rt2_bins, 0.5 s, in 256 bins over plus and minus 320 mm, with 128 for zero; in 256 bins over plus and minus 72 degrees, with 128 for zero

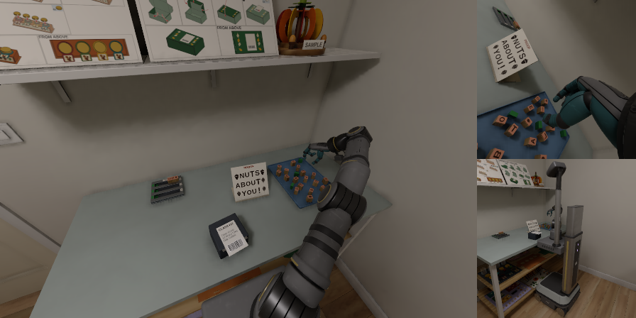R 465 -394 203, 14 6 -99, 90 41 15, 18, tips 13 18 104, 12 61 105, 6 36 62. Base. Camera 20 127 677, 74 -28 -62, -36 -93 0

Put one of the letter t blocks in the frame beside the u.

0 128 128 110 128 128 128 199 128 128 128 128 128 128 128 128 128 128 128 128
